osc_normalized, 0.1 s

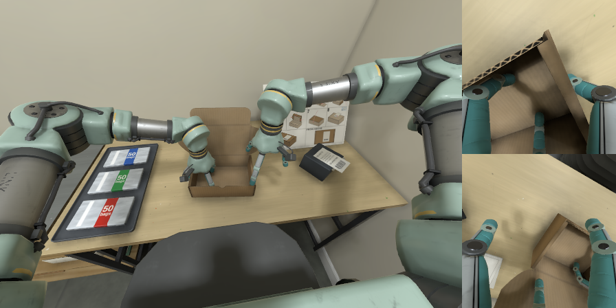R 440 -169 118, 0 0 -100, 11 99 0, 142, tips 0 -81 147, 75 44 145, -75 44 145. L 475 43 17, 0 -2 -100, 9 100 -2, 88, tips 0 53 147, 46 -25 146, -45 -25 146. Base. Camera 104 -12 531, 69 -9 -72, -13 -99 0

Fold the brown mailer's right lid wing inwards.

[0.002, -0.079, 0.019, 0.000, -0.006, 0.078, -1.00, 0.000, 0.000, 0.000, 0.000, 0.000, 0.000, 0.000, 0.000, 0.000, 0.000, 0.000, 0.000, 0.000, 0.000, 0.000, -0.25, 0.000, 0.000, 0.000, -0.001, -0.006, -0.001, -0.007, -0.006, 0.000, 0.000, 0.000, 0.000]
